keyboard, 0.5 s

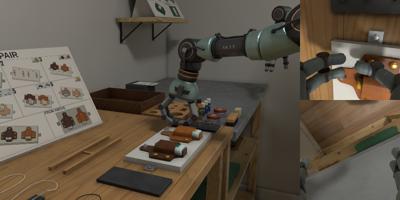R 585 173 1429, 0 100 0, -78 0 -63, 126, tips 0 -75 146, 12 74 147, -12 74 147. L 79 290 934, -20 97 10, 87 23 -43, 12, tips 0 15 130, 12 -14 131, -12 -14 131. Base. Camera 326, 0 22 97, 100 0 0

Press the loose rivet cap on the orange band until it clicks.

R> d1 L> a1 f26 w1 x1
